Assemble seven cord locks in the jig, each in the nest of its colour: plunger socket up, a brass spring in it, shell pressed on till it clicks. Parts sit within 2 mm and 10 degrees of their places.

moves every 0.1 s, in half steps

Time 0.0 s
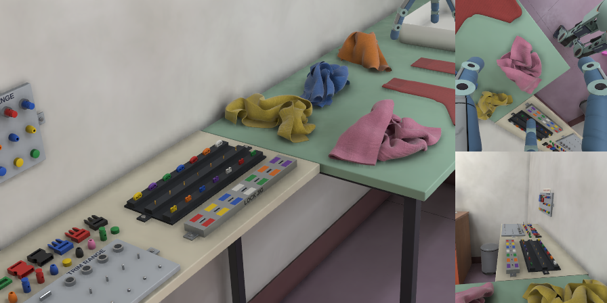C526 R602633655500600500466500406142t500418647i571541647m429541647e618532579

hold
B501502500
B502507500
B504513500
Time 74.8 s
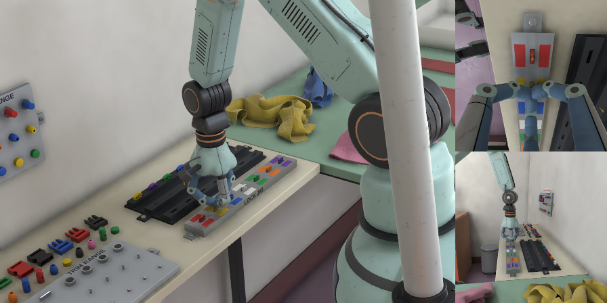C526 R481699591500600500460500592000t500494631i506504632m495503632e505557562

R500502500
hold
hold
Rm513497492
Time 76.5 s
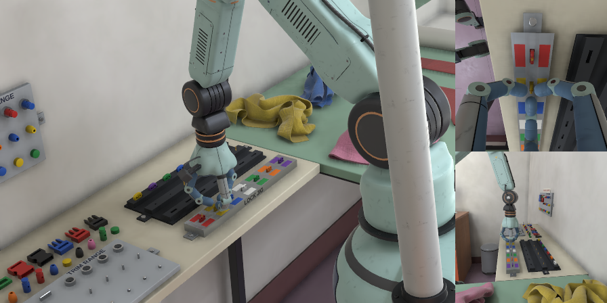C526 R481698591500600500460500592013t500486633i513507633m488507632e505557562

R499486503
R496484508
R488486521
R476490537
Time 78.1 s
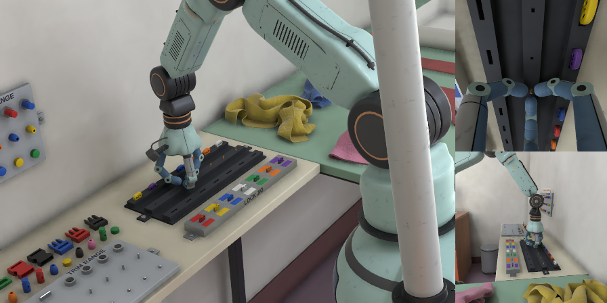C526 R462702620500600500460500592013t500486633i513507633m488507632e500575575

hold
hold
Rt500505500i495498500m504498500
hold
Rt500505500i495498500m504497500
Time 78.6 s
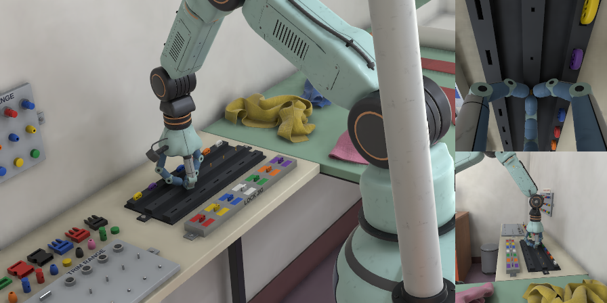C526 R462702620500600500460500592007t500489633i510506633m490506633e499575575

Rt500505500i495497500m504497500
Rt500505500i495497500m504497500
Rt500501500i500499500m505498500
Rt500503497i496497496m504498497
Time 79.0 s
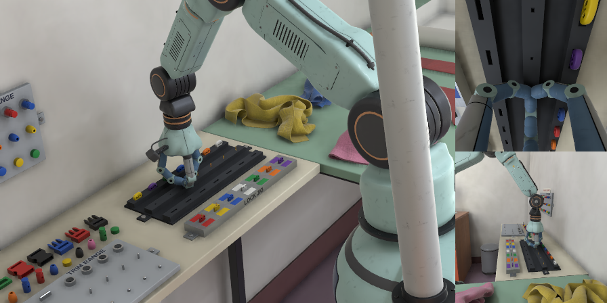C526 R462702620500600500460500592000t500492634i506504634m493504634e500575575

Rt500506494i491494491m508496492
hold
hold
Rt500506497
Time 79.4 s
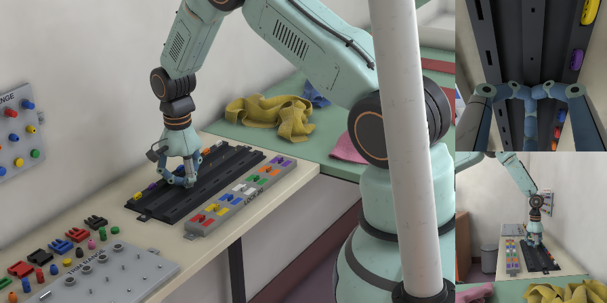C526 R462702620500600500460500592000t500493631i506504632m494503632e499575575

hold
hold
R500498500i490493493m508496494
R500494500t500507496i489493491m509495493
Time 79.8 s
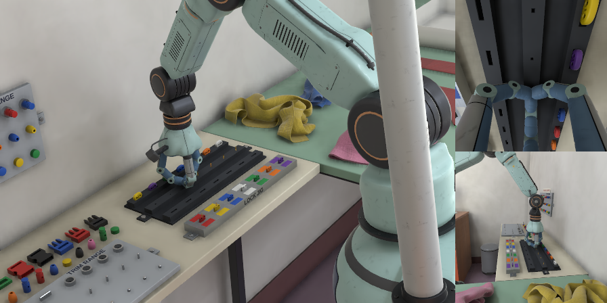C526 R462702620500600500460500592000t500494632i506504632m494503632e499575575

R500492500t500506497i490493493m508496494
R502488499t500505497
R504482499
R505478496
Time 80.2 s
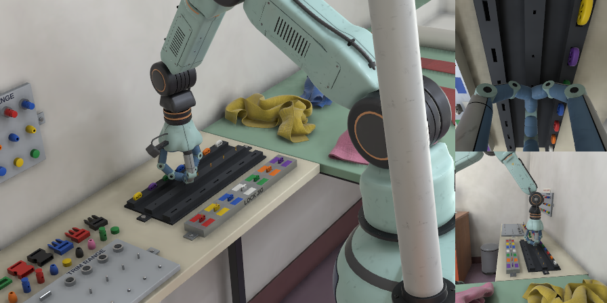C526 R463698619500600500460500592000t500494632i506504633m494503632e500573574

R517480486
R534486475
R553492460
R566498450
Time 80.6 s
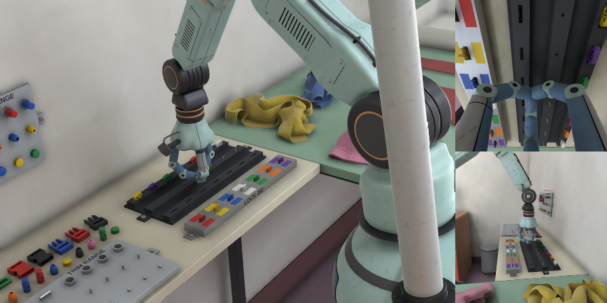C526 R472696613500600500460500592000t500494632i506504633m494503632e504566571

R573502446
R571504446i490493491
R557504455i491493492
R540506468
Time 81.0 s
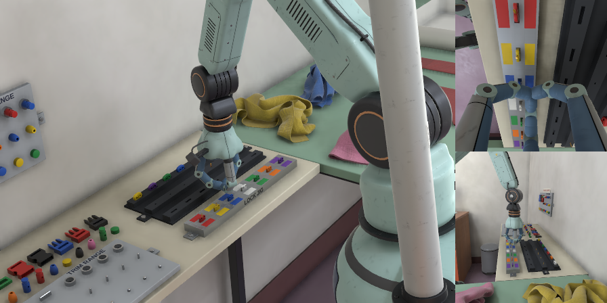C526 R486697602500600501460499592000t500494632i506504633m494503632e509558567

R524506482
R510504493
hold
hold
hold
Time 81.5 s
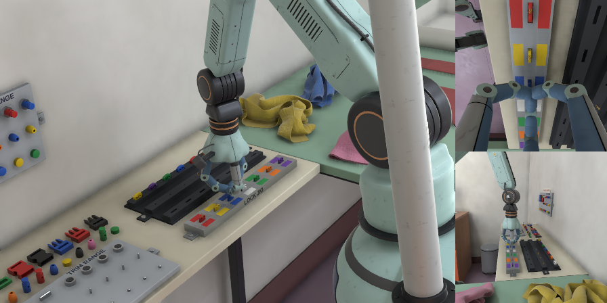C526 R488697601500600500460500592000t500494632i506504633m494503632e509557567

R502500499
R503502497
hold
R501504497
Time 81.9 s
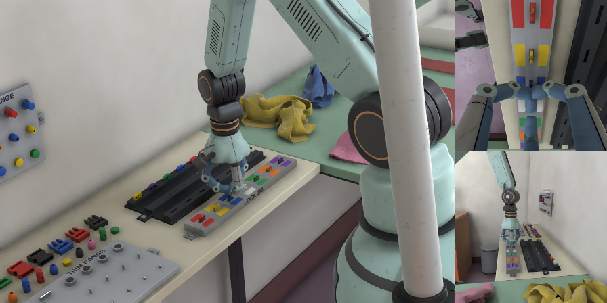C526 R488698600500600500460500592000t500494632i506504633m494503632e510557567

R502506499
R500506500
R500504500
R500504500i490493491
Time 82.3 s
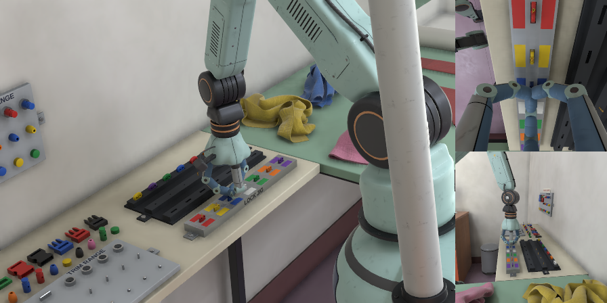C526 R488698600500600500460500592000t500494632i506504633m494503632e509558567

Rt500506496i489492490m510495492
Rt500507496i488491489m511495492
Rt500508495i487491488m511494491
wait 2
R500500500
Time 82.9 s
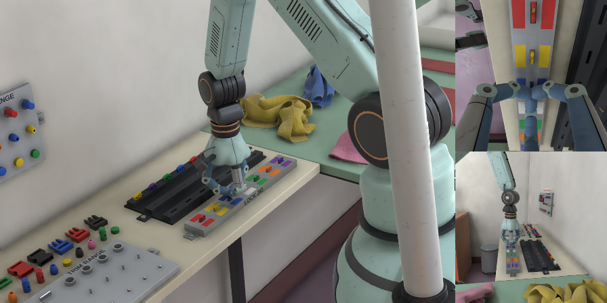C526 R488698600500600500460500592000t500494632i506504632m494503632e509558568

R500496500
R499496503t500506497i489492490m510495493
R497496503t500505497i491493491m508497494
R498498501
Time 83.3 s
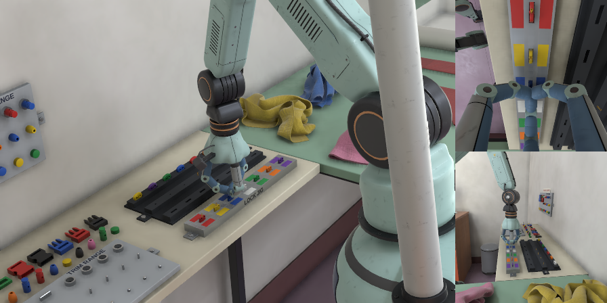C526 R488698600500600500460500592000t500494632i506504632m494503632e509557567

R502502499
R502504499
R502504499
R500504500
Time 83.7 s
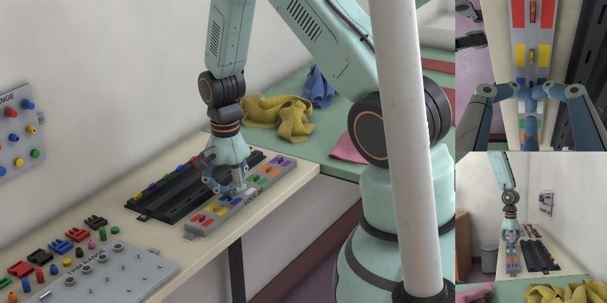C526 R488698600500600500460500592000t500494632i506504632m494503632e509558567

R500504500
hold
hold
hold
Rt500503498i493494494m506497496
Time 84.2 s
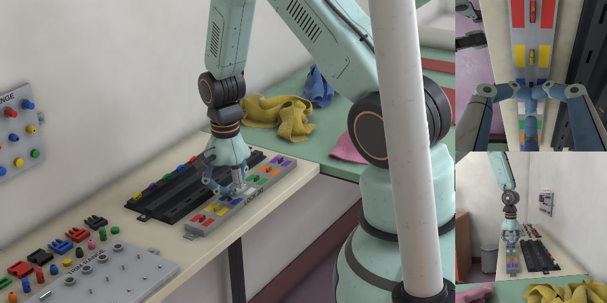C526 R488699600500600500460500592000t500494632i506504632m494503632e509558568

Rt500501500i497498498m502499499
Rt500499500i501501500m499501500
Rt500497500i503502500m497502500
Rt500495499i504502499m496503499
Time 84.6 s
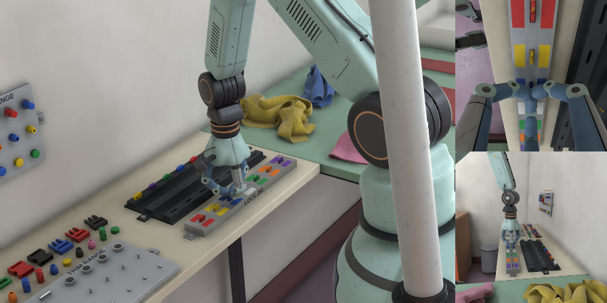C526 R488699600500600500460500592001t500492632i507505633m493504633e509558568

Rt500493500i506503499m494503499
Rt500495501i504502500m496502501
Rt500498501m498501501
hold
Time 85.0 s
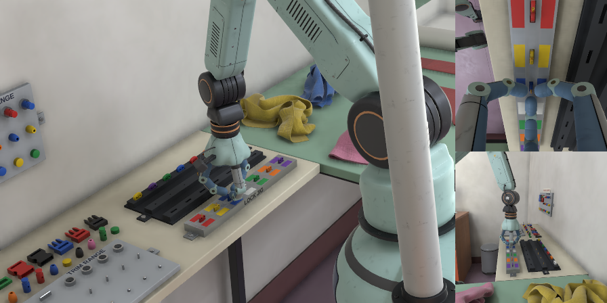C526 R488699600500600500460500592012t500486632i512507632m488507633e509558568

hold
hold
R500496500
R500490500
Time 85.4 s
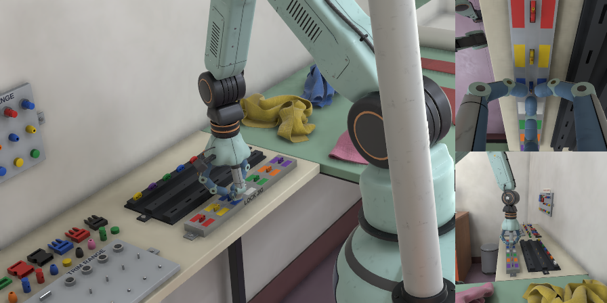C526 R488699600500600500460500592012t500486633i512507632m488507633e509558568

R499484503
R496484508
R488488521
R478492536
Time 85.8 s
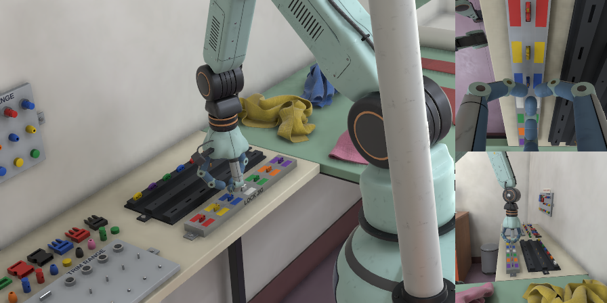C526 R487695602500600500460500592012t500486633i512507632m488507633e510557567

R465496555
R455498571
R448502581
R448506581
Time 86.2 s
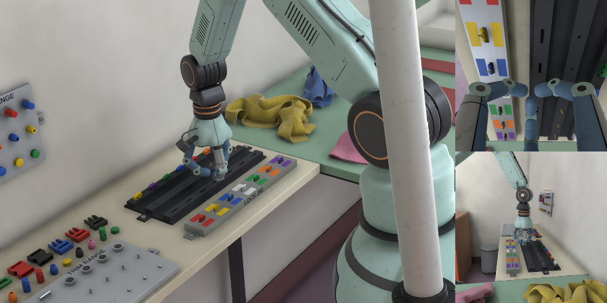C526 R478695617500600500460500592012t500486633i512507632m488507633e508564573

R456512568
R467516550
R480520531
R491522518
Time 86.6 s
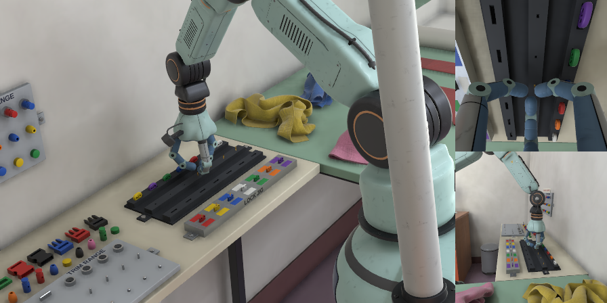C526 R470698628500600500460501592012t500486633i512507632m488507633e504574578

R496518508
R498514501
R499510498
R500506500
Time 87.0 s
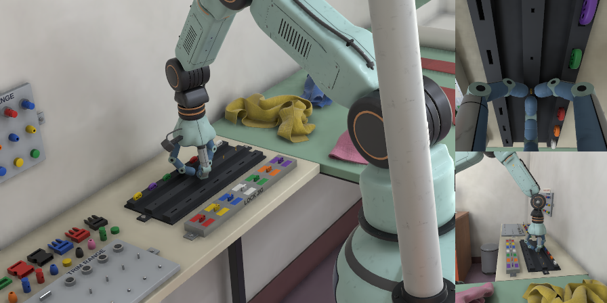C526 R469702629500600500460500592012t500486633i512507632m488507633e504576580

R500504500
hold
hold
hold
Rt500505500i496497500m504498500
